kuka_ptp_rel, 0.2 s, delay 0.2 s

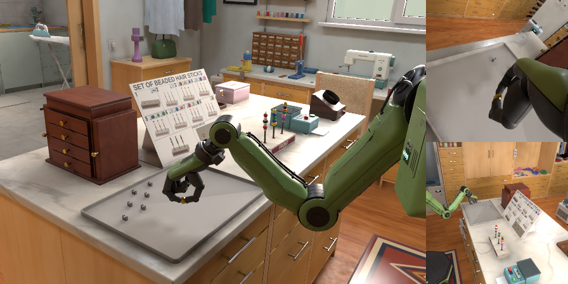R joints 27 0 105 -97 -1, 579 -151 56, -4 -1 -100, 100 2 -4, 1, tips 18 34 106, 19 57 108, 7 44 66, -10 40 59. Torso joints 711. Base. Camera 350 664 551, 18 -92 -36, -98 -21 4

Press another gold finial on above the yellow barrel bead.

PTP_REL {A1 0.91, A2 5.47, A3 -0.16, A4 -2.88, A5 4.32}
GRIP(0.0)
